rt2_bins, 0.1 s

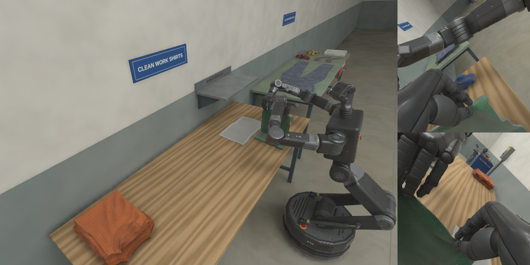R 560 -84 230, 0 25 -97, 2 97 25, 0, tips 15 36 125, 22 51 126, 4 50 125, -12 47 122, -28 49 109. L 411 -69 242, 0 -25 -97, 2 97 -25, 0, tips 14 -37 126, 22 -53 127, 3 -51 126, -13 -48 122, -28 -48 109. Base. Camera 27 1510 1045, 52 -67 -53, -81 -59 -5

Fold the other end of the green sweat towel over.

0 128 135 123 126 128 128 255 128 128 128 128 128 128 128 128 128 128 128 128 128 128 128 128 135 123 131 129 128 255 128 128 128 128 128 128 128 128 128 128 128 128 128 128 128 128 128 128
